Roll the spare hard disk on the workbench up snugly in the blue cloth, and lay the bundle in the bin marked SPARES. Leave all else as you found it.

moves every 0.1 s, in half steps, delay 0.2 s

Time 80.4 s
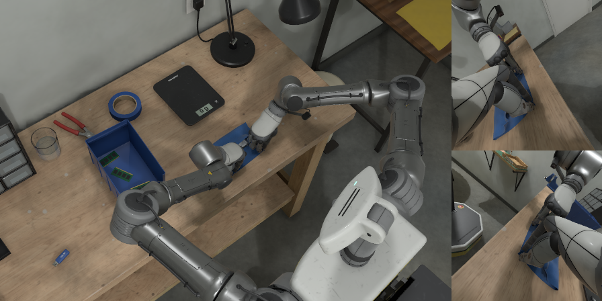C559 R552892487497600497428496431000t517539635i518558636m507547580r489543571e652823493 L528892465503600502428504431000t517460635i518443636m507453580r489457571e463804382

R500500496t502508499i501495498 Lt501494499
R496492500i501495499 L498494498t501493498i501506498
R494484503t501509497i501494498 L494484503t502484495i502515495m500500497r500499498
R492478505t502518494i502484495m500500497r500501497 L492478505t503477491i504523490r500500497
R494476503t503526489i504476490r500500497e494498503 L494476503t503474489i504526488m500500496r500500497e505474506
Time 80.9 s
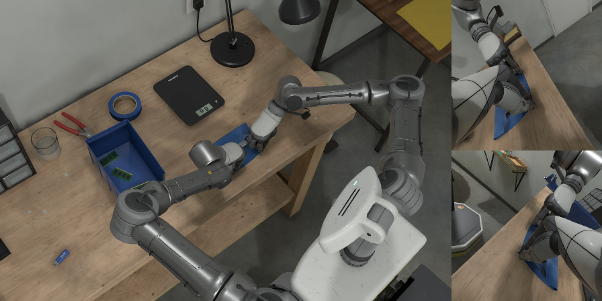C559 R551891488497600497428496431000t517541636i518557636m507547580r489543571e652823493 L528891466503600502428504431000t517459635i518443636m507453580r489457570e463803382

R496484500t504528489i505475489m500500497r500500497e488492505 L496484500t503475489m500500497r500500497
Rt504528488m500500497r500500497e492496503 Lt503475490m500500497r500500497
Rt504529488m500500497r500500497 Lt503475490m500500497r500499497
Rt504529488m500500497r500500497 Lt503475490m500500497r500499497
R500498498t504529488m500500497r500501497 L502498496t503475490m500500497r500499497
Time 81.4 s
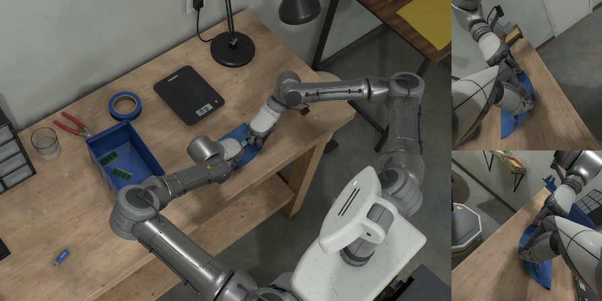C559 R550888488497600497428496431000t517541636i518555636m507547575r489544566e651821493 L527888467503600503428504431000t517458635i518444636m507452574r489456565e464800383

Rt504529488m500500497r500501497 Lt503475490m500500497r500499497
Rt504529488m500500497r500501497 Lt503475490m500500497
Rt504529488m500500497r500501498 Lt503475490m500499497r500499498
Rt504529488m500501497 Lt503475490r500499499
Rt504529488r500501499 Lt503475490r500499499
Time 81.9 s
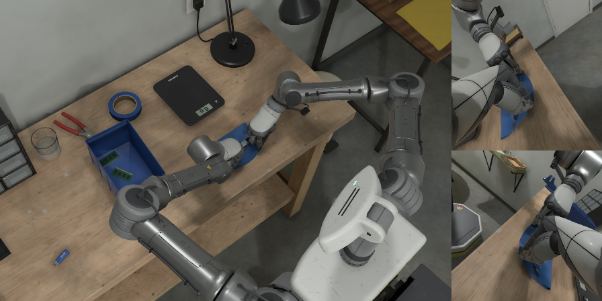C559 R550888489497600497428496431000t517541636i518555636m507548570r489545561e651821493 L527888467503600503428504431000t517458635i518444636m507452569r489455561e464800383

Rt504529488 Lt503476490
Rt504529488 Lt503476490
Rt504529488 Lt502476490
Rt504529488 Lt503476490
Rt504529488 Lt503476490
Rt504529488 Lt503476490
Rt504529488 Lt503476490
Rt504529488 Lt503476490
Rt504529488 Lt503476490
Rt504529488 Lt503476490
Rt504529488 Lt503476490
Rt504529488 Lt503476490
Rt504529488 Lt503476490
Rt504529488 Lt503476490
Rt504529488 Lt503476490
Rt504529488 Lt503476490
Rt504529488 Lt503476490
Rt504529488 Lt502476490
Rt504529488 Lt502476490
Rt504529488 Lt502476490
Rt504529488 Lt503476490
Rt504529488 Lt503476490
Rt504529488 Lt503476490
Rt504529488 Lt502476490
Rt504529488 Lt503476490
Rt504529488 Lt503476490
Rt504529488 Lt503476490
Rt504529488 Lt503476490
Rt504529488 Lt503476490
Rt504529488 Lt503476490
Rt504529488 Lt502476490
Rt504529488 Lt502476490
Rt504529488 Lt502476490
Rt504529488 Lt502476490
Rt504529488 Lt502476490
Rt504529488 Lt502476490
Rt504529488 Lt502476490
Rt504529488 Lt502476490
Rt504529488 Lt502476490
Rt504529488 Lt502476490
Rt504529488 Lt502476490
Rt504529488 Lt502476490
Rt504529488 Lt502476490
Rt504529488 Lt502476490
Rt504529488 Lt502476490
Rt504529488 Lt502476490
Rt504529488 Lt502476490
Rt504529488 Lt502476490
Rt504529488 Lt502476490
Rt504529488 Lt502476490
Rt504529488 Lt502476490
Rt504529488 Lt502476490
Rt504529488 Lt502476490
Rt504529488 Lt502476490
Rt504529488 Lt502476490
Rt504529488 Lt502476490
R496494502498498498500t504529488 L496494500500498498500t502476490
R491488511496496496500t504529488 L486488505495496494500t502476490
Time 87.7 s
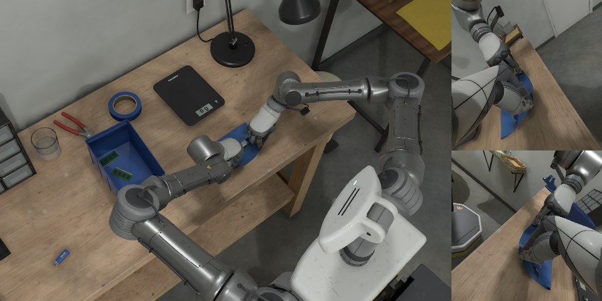C559 R550888489497600497428496431000t517541636i518555636m507549568r489546560e651821493 L527888467503600503428504431000t517457635i518444636m507451568r489454560e464800383

R482482520491494491500t504529488 L475484513491494491500t502476490
R475482529486494483500t504529488 L468482521484494486500t502476490
R469484533480496480500t504529488 L462486526480496480500t502476490
R467490536475498476500t504529488 L460490526475498476500t502476490
R469500535475500472500t504529488 L462500526473500475500t502476490
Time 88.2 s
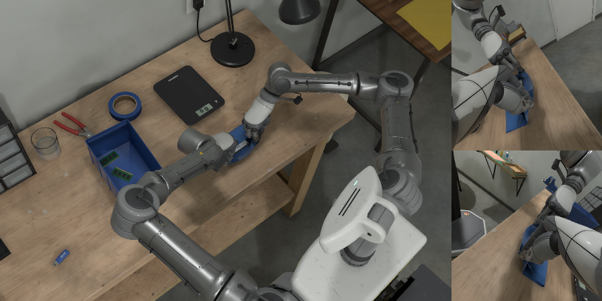C559 R546885494507599487431495428000t517541636i518555636m507549568r489546560e639822496 L521885471513599493432504427000t517457635i518444636m507451568r489454560e464803383

R469508533477500472500t504529488 L464506526475500474500t502476490
R475512527480500478500t504529488 L470512521478500478500t502476490
R482510518486498483500t504529488 L477512514484500484500t502476490
R489506509493498489500t504529488 L489508507491500491500t502476490
Rt504529488 Lt502476490
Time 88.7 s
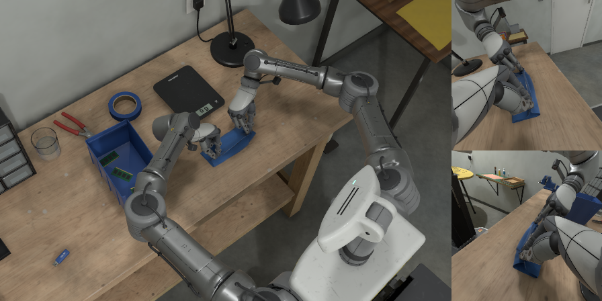C559 R539887502527591467430495429000t517541636i518555636m507549568r489546560e615826496 L513887477533591474432504427000t517457635i518444636m507451568r489454560e472818389

Rt504529488 Lt502476490
Rt504529488 Lt502476490
Rt504529488 Lt502476490
Rt504529488 Lt502476490
Rt504529488 Lt502476490
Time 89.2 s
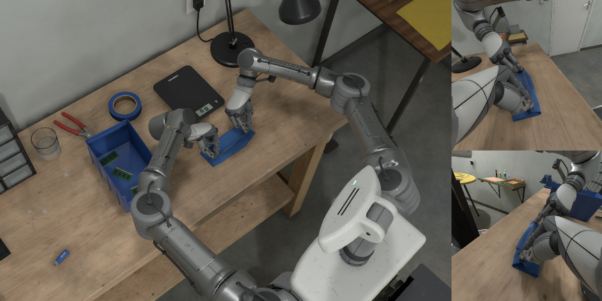C559 R539887502529590467430496428000t517541636i518555636m507549568r489546560e612826495 L512887477535590473432504426000t517457635i518444636m507451568r489454560e473819390

Rt504529488 L500496498t502476490
Rt504529488 Lt502476490
Rt504529488 L500496496t502476490
Rt504529488 Lt502476490
Rt504529488 Lt502476490
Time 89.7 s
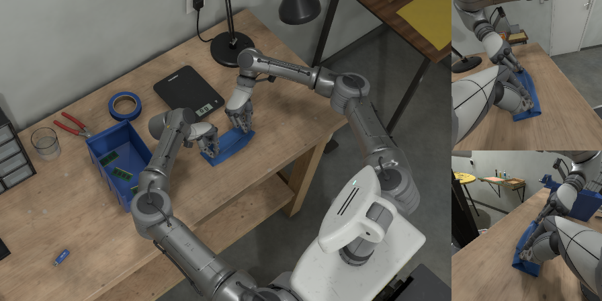C559 R539887502529590467430496428000t517541636i518555636m507549568r489546560e612826495 L512887478534590473432504426000t517457635i518444636m507451568r489454560e473819390

Rt504529488 Lt502476490
R498496500t504529488 L498496498t502476490
R496494502t504529488 L494494501t502476490
R494492505t504529488 L492492503t502476490
R494492505t504529488 L492492501t502476490
Rt504529488 Lt502476490
Rt504529488 Lt502476490
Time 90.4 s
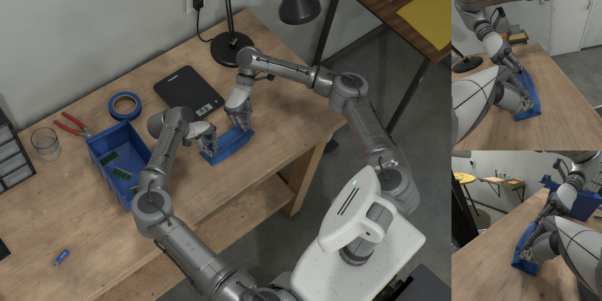C559 R538886504529590467430496428000t517541636i518555636m507549568r489546560e610826495 L511886479535590473432504426000t517457635i518444636m507451568r489454560e474819391

Rt504529488 L500498496500500500500t502476490
Rt504529488 Lt502476490e511498513
Rt504529488 Lt502476490
Rt504529488 Lt502476490
Rt504529488 Lt502476490
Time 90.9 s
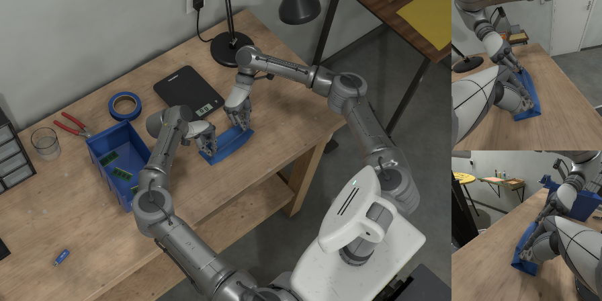C559 R537886504529590467430496428000t517541636i518555636m507549568r489546560e610826495 L510886479535590473432504426000t517457635i518444636m507451568r489454560e474818392

Rt504529488 Lt502476490
Rt504529488 Lt502476490
Rt504529488 Lt502476490
Rt504529488 Lt502476490
Rt504529488 Lt502476490
Rt504529488 Lt502476490
Rt504529488 Lt502476490
Rt504529488 Lt502476490
Rt504529488 Lt502476490
Rt504529488 Lt502476490
Rt504529488 Lt502476490
Rt504529488 Lt502476490
Rt504529488 Lt502476490
Rt504529488 Lt502476490
Rt504529488 Lt502476490
Rt504529488 Lt502476490
Rt504529488 Lt502476490
Rt504529488 Lt502476490
Rt504529488 Lt502476490e506520501
Rt504529488 Lt502476490e506538495
Rt504529488 Lt502476490e510550497
Rt504528488r500501500 Lt502476490i504525489e512544499
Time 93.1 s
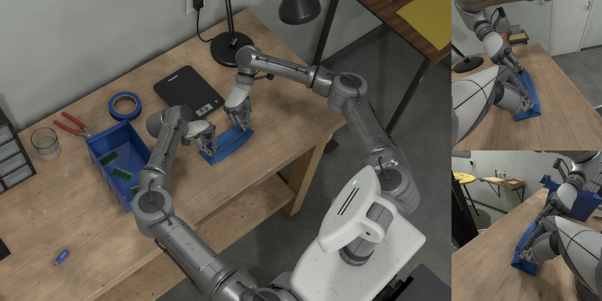C559 R537886504529590467430496428000t517541636i518555636m507549568r489546560e610826495 L510886479535590473432504426000t517457635i518444636m507451568r489454560e474821391

R502498500t502520492i503485493m500500502r500500502 L500498496t501485493i502516493m500501502r500501502e514536503
R502498502t499500497i500505499m500499507r500499506 L495498494t499503498i500496499m500501507r500502506e510524501
R502496504t497485499i498519500m500499508r500497509 L493498495t497516499i498480500m500501507r500502507
R502498504t497480499i498520499m500500507r500497508 L491498495t497519500i498477500m500500505r500501506
R502496504t497484500i498516500m500501504r500499505 L493496495i499483500m500500502r500501506
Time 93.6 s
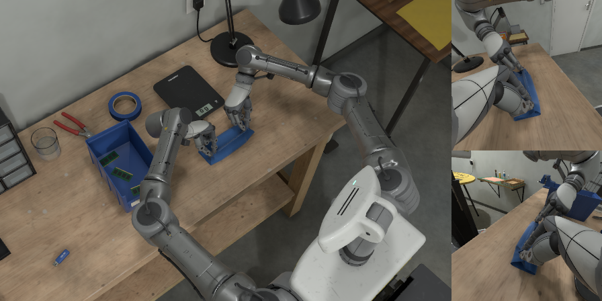C559 R538886505529590467430496429000t517539634i518563635m507547574r489545567e609826495 L510886479535590473433504426001t517462633i517438635m507453574r489456566e475829389

R502496504t499494500i499506500m500500502 L493496495i500495500m500500502
R498482504m500500502 L492484499500498500500t500501501m500500502
R499470506500502502500e490482501 L490470505500496500500i500501500m500500502
R530470495505502512500m500499501e555482508 L497468508500486504500m500500502
R572482476510504521500e626488511 L505476508499474510500m500500502
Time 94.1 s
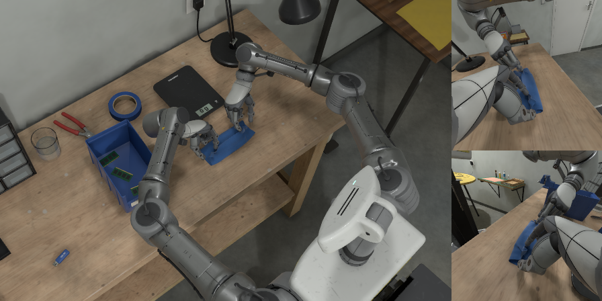C559 R538884507529590466430496429024t514523634i516578635m507548579r489544571e609824495 L507884479535590473433504425023t514477634i516422636m507453578r489457572e474827389

R607492463513506525500 L515484507499466512500m500500502
R616496458513506529500 L519490504501464512500
R616502456513506529500 L517496504501464512500
R614504456511506529500e653468460 L515498505501462512500
R610504456511506527500 L515498505501462512500
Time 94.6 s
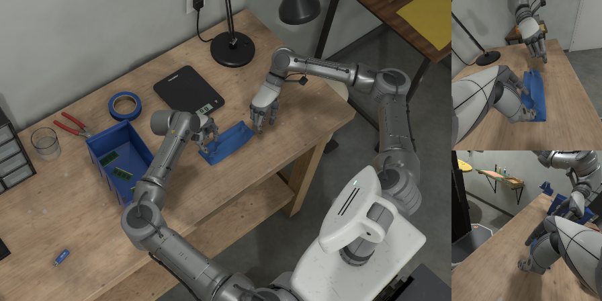C559 R561882500507597477429488431023t514523634i516578635m507547580r489544571e649819494 L510880482532593481456497410022t514476635i516422636m507453580r489457572e467823383

R604504459511504527500 L517498504501462512500
R583504467508504521500 L519498504501464512500
R558502478505502514500 L519496506501464512500
R529500487503500508500 L517498506501462512500
R509500493 L517498506501462512500
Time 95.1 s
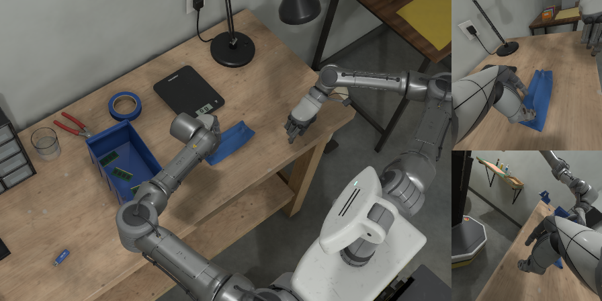C559 R583883493486598485429480432023t514523634i516578635m507547580r489544571e677808483 L514880485526596491488494401022t514476635i516422636m507453580r489457572e465818382

L517500506501462514500
L519498506501462514500
L521498506499462512500
L521498506499464512500e534504533
L519498506499464514500e538502536
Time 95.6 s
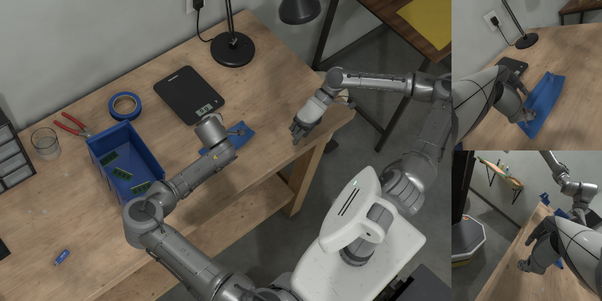C559 R584884492485598486430479432023t514523634i516578635m507547580r489544571e679807482 L518880488517598499523495403022t514476635i516422636m507453580r489457572e469821386

L519498506499462514500e545502542
L519498506499462512500e546502541
L519496508499464512500e548500539
L517496506499464514500e553490543
L517498504499466514500e552486541
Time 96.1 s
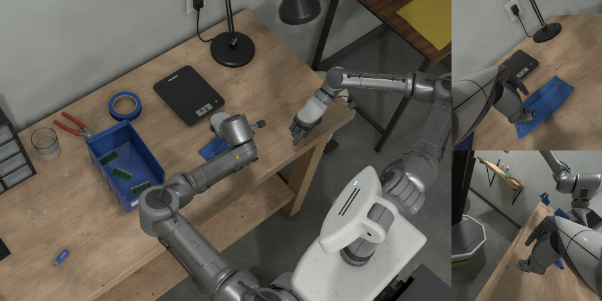C559 R584884492485598486430479432023t514523634i516578635m507547580r489544571e678807482 L522880490507600502553498416022t514476635i516422636m507453580r489457572e479821395

L513498505499474510500e546490533
L508498503499482506500
L504498500498490504500
L502498496500496502500
hold
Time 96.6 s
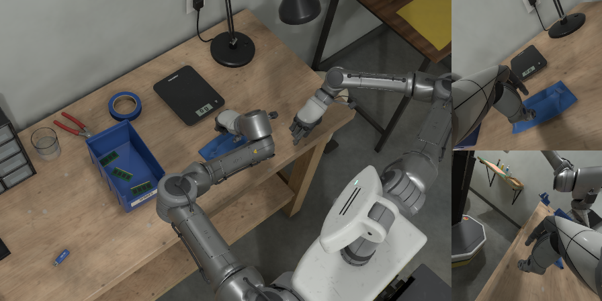C559 R584884492485598486430479432023t514523634i516578635m507547580r489544571e678807482 L525880492498600502570502429022t514476635i516422636m507453580r489457572e488819402

hold
hold
Lt499503500i500496501m500500503
Lt498513501i501485502m499496521r500501512
Lt496524501i504476501m497474545r499495536
Lt496527498i505474498m498449547r499458556
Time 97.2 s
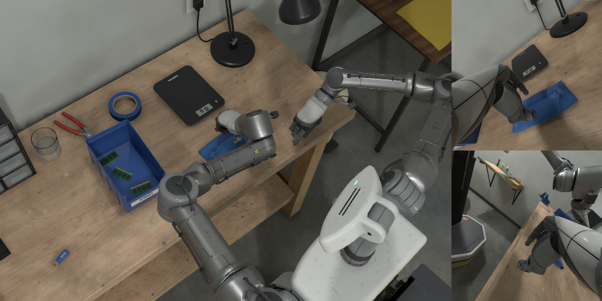C559 R584884492485598486430479432023t514523634i516578635m507547580r489544571e678807482 L525880492498600502570503429030t513481635i517415637m507453588r489458575e488819402

Lt497520497i507482497m501442529r495435544
Lm502466508r500445518
Lm502483500r503475501
Lr503488498
hold
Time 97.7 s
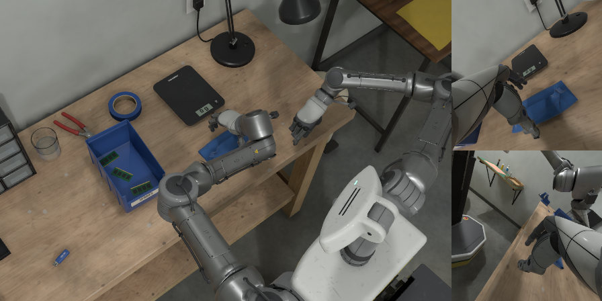C559 R584884492485598486430479432023t514523634i516578635m507547580r489544571e678807482 L525880492498600502570503429104t509510633i525388635m506391635r487394632e488819402

Rt501508500i501505501m499500503r500500501
Rt505529498i500529498m498509531r500499515
Rt510554487i507560483m496552555r497520547
Rt514568468i510559475m497601535r493574552
Rt512552468i509538478m500599498r493604518
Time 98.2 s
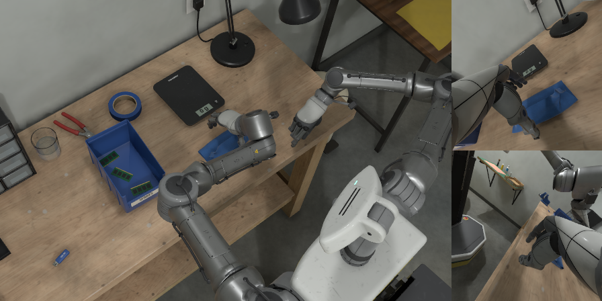C559 R584884492485598486430479432017t519553632i517612632m505560618r489544595e678807482 L525880492498600502570503429104t509510633i525388635m507388635r489387631e488819402

Rt506525481i506515488m502558478r496581488
Rt501505496i503507493m501518487r500529488
Ri502500500m500496503r500507495
Rt499496502i502488510m500455521r501477512
Rt499492500i503480516m501401502r504422509
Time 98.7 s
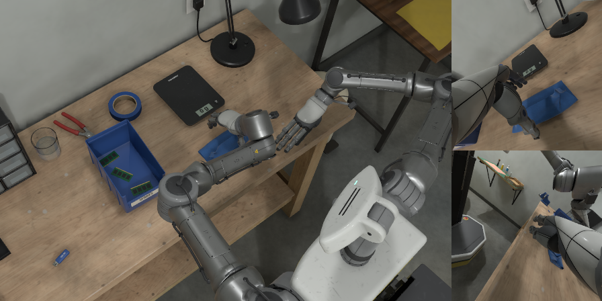C559 R584884492485598486430479432037t530601605i528652608m504658618r482647615e678807482 L525880492498600502570503429104t509510633i525388635m507388635r489387631e488819402

Rt498487498i503477516m501398451r507397468
Rm501441434r506428440
Rt499492499i500491505r503477445
Rt499496501i499492503
Rt500497500m500500495r500502492
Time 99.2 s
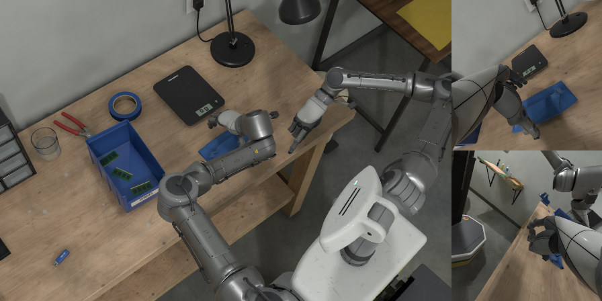C559 R584884492485598486430479432000t528588602i532624629m506543574r489539572e678807482 L525880492498600502570503429104t509510633i525388635m507388635r489387631e488819402

Rm500500497r500501498 L500500498t500497501i500504501m500502500r500502500
Rt500498501 L500510500500502500500t501493501i500507501m500505500r500505500
Rt500499500 L500522502498504500500m500505500r500505500
L500534502498508498500i500504500m500505500r500505500
L500540504498508498500t500501500i500499500m500501500r500504500
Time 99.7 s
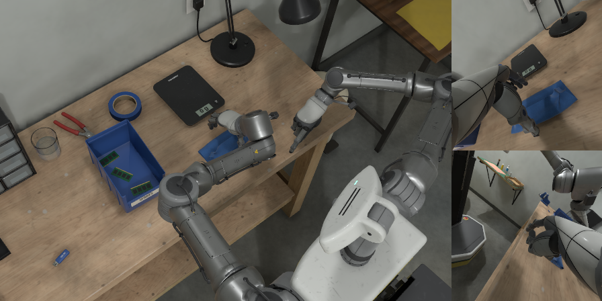C559 R584884492485598486430479432000t527585602i531618631m505543571r490541564e678807482 L525882492498600501569502428094t510504634i525394636m507392635r489391631e488820402

L500536502500506498500t500495500i500503500m500502500r500503500
L500528500500504500500t500501500i500500499r500501500
L500522498t500501500i500499500m500501500
L500518498t500492501i500504501m500504500
L500510496t500501499i500501500m500501500
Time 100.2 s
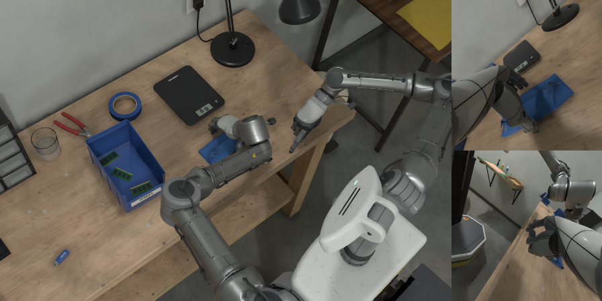C559 R584884492485598486430479432000t527586602i531618631m505543571r490541564e678807482 L525891494499600500565501424092t510503634i525395635m507395635r489395631e490825402

L500502496t499502499i500499499e502498502
Lt499496500i500502500m500503500r500505500
Lt500499500i500499500m500499500r500501500
Li500501500m500501500r500501500
Lt500500499i500504499m500504500r500503500
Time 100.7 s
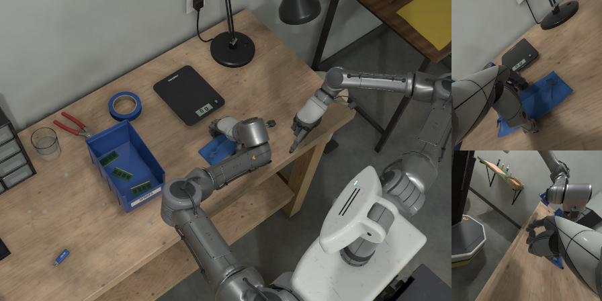C559 R584884492485598486430479432000t527586602i531618631m505543571r490541564e678807482 L525893493499600500565501424085t510499634i525397636m506397635r489398631e490826402

Lt501495500i500508500m500508500r500507500
Lt501491500i500505500m500505500r500505500
Lt501495500i500505500m500505500r500505500
Lt501496500i500504500m500504500r500504500
Lt500499500i500502500m500501500r500505500
Lt500493500i500504500m500502500r500505500
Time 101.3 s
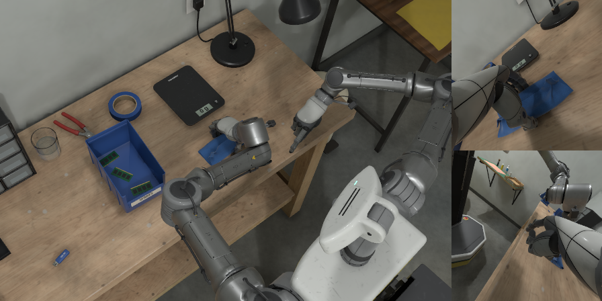C559 R584884492485598486430479432000t527586602i531618631m505543571r490541564e678807482 L525893493499600500565501424072t511493634i525405635m506405635r489405631e490826402

Lt501488500i500506500m500503500
Lt501487500i500507500m500504500
Lt501487499r500504500
Lt501487499
Lt501487499i500507500
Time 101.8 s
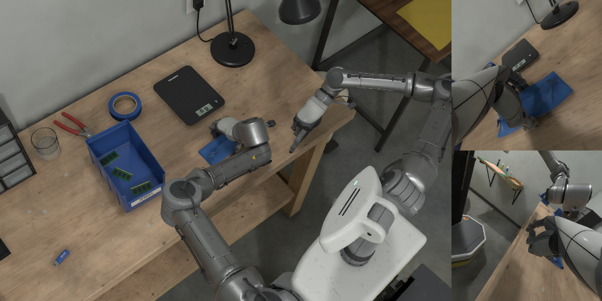C559 R584884492485598486430479432000t527586602i531618631m505543571r490541564e678807482 L525893494499600500565501424071t511493634i525407635m507406635r489408631e490826402

Lt500498500i500501500m500501500r499500500
Lt500493500i500503500r500503500
Lt500498500i500501500r500499500
Lt500495500i500502500r500502500
Lt501491500i500505500m500502499r500504500
Lt501486500i500507500m500504499
Lt501485500i500508500
Lt501485500
Lt501485500
Lt501485500
Lt501485500
Lt501485499
Lt501485499
R500498496 L502498496t501485499
R493502489500502498500 L511498485t501485500
R486506477 L519498474t501486500
R476512464504504498500 L524498463t501486500
R470516459504504498500 L528498459500502500500t501486499
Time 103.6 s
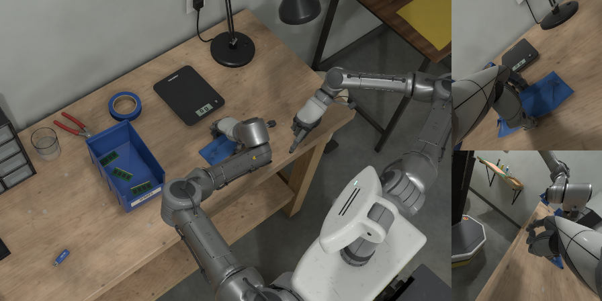C559 R583884491485598485429479432000t527586602i531618631m505543571r490541564e678807482 L526892492499600500565501424070t511493634i525407635m507407635r489408631e489826401

R474514464504504498500 L532498457t501485499e496502496
R481508474 L530500459500502500500t501486499e498500498
R490502485502502500500 L530498459t501486500
R497500492 L530498459t501486500
L532498459500502498500t501485500r500504500
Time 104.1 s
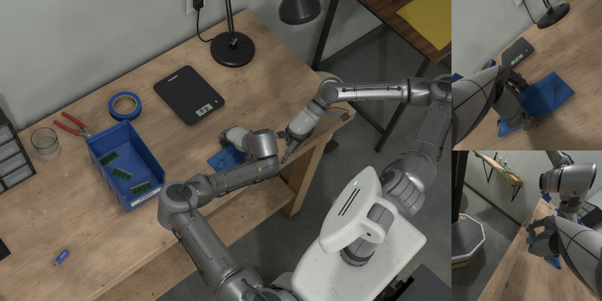C559 R578888483487598488427482434000t527586602i531618631m505543571r490541564e677809483 L534893482499600501564502423070t511493634i525407635m507407635r489408631e487827400

L532500459t501485500
L530500457498502500500t501485499
L530498459t501486499r500502500e504504502
L530498459t501486499e506502503
L530498459t501486500e506502503
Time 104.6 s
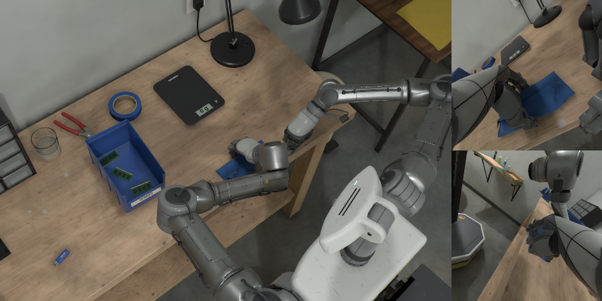C559 R577888483487598488427482434000t527586602i531618631m505543571r490541564e677809483 L542892472499600501563501423070t511493634i525407635m507406635r489408631e487830399

L528498463500502500500t501486500e506508501
L523500469t501486500e506508501
L512500481t501486499
Lt501486499
Lt501486499
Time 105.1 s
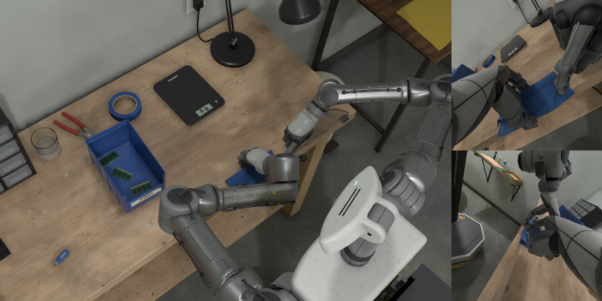C559 R578888483487598488427482434000t527586602i531618631m505543571r490541564e677809483 L549892464499600501563502422070t511493634i525407635m507406635r489408631e488831399

Lt501486500r500502500
Lt501486500
Lt501486500
Lt501485500
Lt501485500
Lt501486499
Lt501486499
Lt501486499
Lt501486500
Lt501486500
Lt501485500
Lt501485499
Lt501486499
Lt501486499
Lt501486500
Lt501486500
Lt501486500
Lt501486499
Lt501486499
Lt501486499
Lt501486500
Lt501486500
Lt501486500
Lt501486500
Lt501486500
Lt501485499
Lt501485499
Lt501486499
Lt501486500
Lt501486500
Lt501486500
Lt501485499
Lt501485499
Lt501486499
Lt501486500
Lt501486500
Lt501486500
Lt501486499
Lt501485499
Lt501486499
Lt501486500
Lt501486500
Lt501486500
Lt501486500
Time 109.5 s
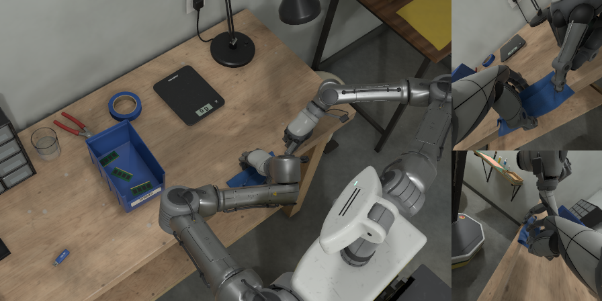C559 R578888483487598488427482434000t527586602i531618631m505543571r490541564e677809483 L549892464499600501563501422070t512493634i525407635m507406635r489408631e488831399

Lt501486499
Lt501485499
Lt501486499
L500498498t501486500
Lt501485500
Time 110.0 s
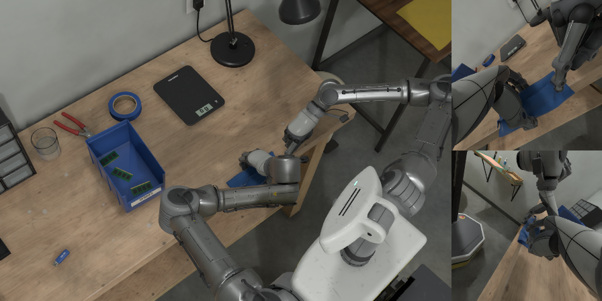C559 R578888483487598488427482434000t527586602i531618631m505543571r490541564e677810483 L549892464499600501563501422070t512493634i525407635m507406635r489408631e488831399

Lt501485500
Lt501485499
Lt501485499
Lt501486499
Lt501486500
Lt501485500
Lt501485500
Lt501485499
Lt501485499
Lt501486499
Lt501486500
Lt501485500
R495500492 Lt501487500i499506500m500503500r500501500
R487502487 Lt500494500i499502500m500500501r500498500
R478504480e483510510 Lt500501500i500496500m500496500r500494500
R473506477 Lt499504500i500495500m500495500r500493500
R475508476 Lt499505500i500495500
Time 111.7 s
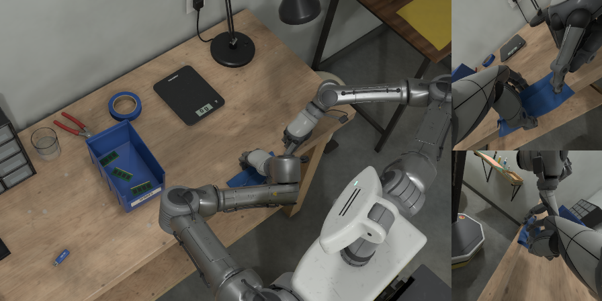C559 R576888482487598488427482434000t527586602i531618631m505543571r490541564e675811484 L549892464499600501563501422071t512493634i525406635m507405636r489407631e488831399

R480512480 L502500496502500502500i500498500r500498500
R486514485 L502500496506500503500t500501500
R495516490 L504502496509500507500
R499514494 L501502494511500509500
R500510496 L503504494513500509500
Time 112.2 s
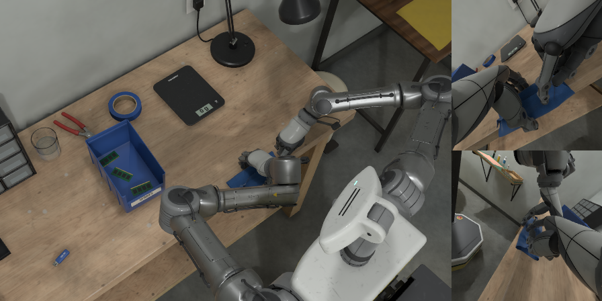C559 R571892478487598488427483434000t527586602i531618631m505543571r490541564e672814485 L549893464497600503563504422080t511497634i525401635m507401635r489401631e489832399

R500506496 L501506494513500509500
R502506496 L501506494511500509500
L501504494509500507500
L504502496507500505500
Ri500500501 L502500496504500504500
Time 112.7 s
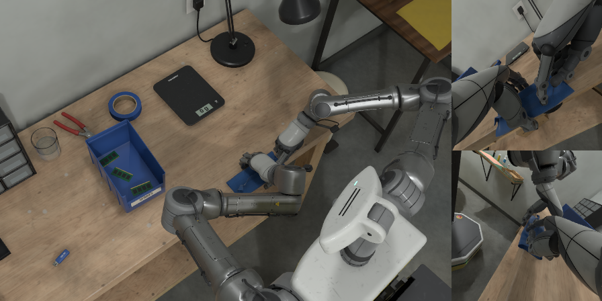C559 R571895477487598488427482434000t527586602i531619630m505543571r490541564e672816485 L549894463489599513562517423080t511497634i525401635m507401635r489401631e491833400

hold
hold
hold
R502502496
R502506496
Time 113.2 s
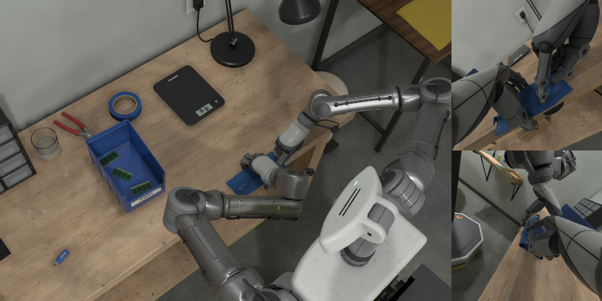C559 R571895477487598488427482434000t527586602i531619631m505543571r490541564e672816485 L549895463487598516561520424080t511497634i525401635m507401635r489401631e492834400

Ri500499500
R500500496
hold
Ri500499500
hold
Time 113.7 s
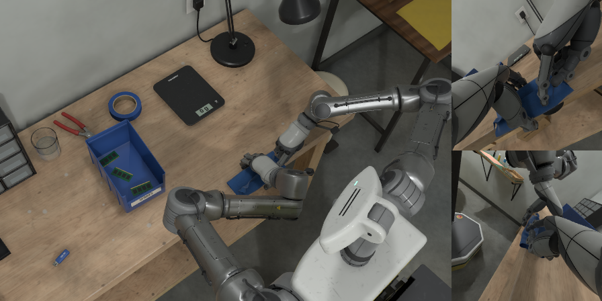C559 R571896477487598488427482434000t527586602i531619631m505543571r490541564e672816485 L549895463487598516561520424080t511497634i525401635m507401635r489401631e492834400

L500500498t500499500i500502500m500502500r500501500
Ri500499501 Lt501496500i500505500m500505500r500505500
Lt501492500i500505500m500508500r500508500
Ri500498501 L500500496t502491500i500505500m500505500r500505500
Lt501496500i500505500m500505500r500505500
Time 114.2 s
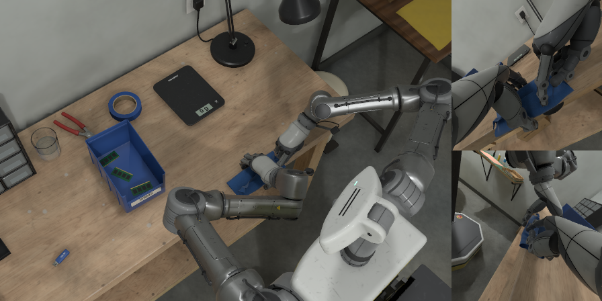C559 R571896477487598488427482434000t527586602i531619631m505543571r490541564e672816485 L549895463487598516561520424073t511494634i525405635m507405635r489404631e492834400

Lt501496500i500505500m500504500r500505500
Ri500501500 Lt501496500i500505500
Lt500495500i500503500m500501500r500505500
Lt501485500i499507500m499504500
L500498498500500500500t502476498i499512499m499507499
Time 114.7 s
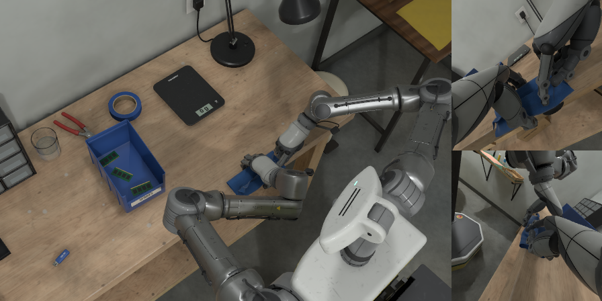C559 R571896477487598488427482434000t527586602i531618632m505543571r490541564e672816485 L549895463487598516561520424067t512492634i525409635m507408635r489410632e492834400

Lt502475497i499513499m499508499r500503500
Lt501477497i499513499m500507499
Lt501480498r500505500
Lt501483498i500510500
Lt501487498i500508500m500501500r500502500
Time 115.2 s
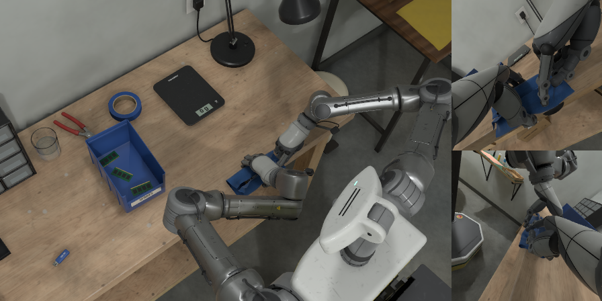C559 R571896477487598488427482434000t527586602i531619632m505543571r490541564e672816485 L549895463487598516561521424059t512488634i525411635m506415634r489413632e492834400

Lt500494499i500505500m500503501r500502500
Lt499503500i500501500m500501501r500501500
hold
Lt500501500
hold
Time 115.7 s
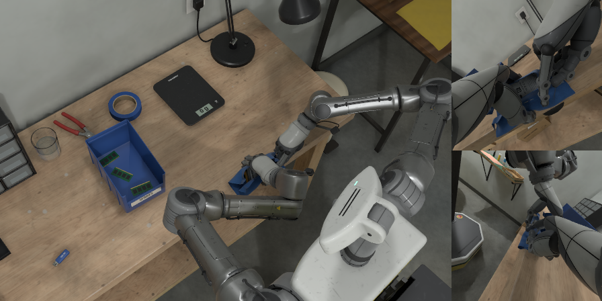C559 R571896477487598488427482434000t527586602i531619632m505543571r490541564e672816485 L549895463487598516561521424048t513481634i525418635m506417635r489417632e492834400

hold
hold
hold
hold
hold
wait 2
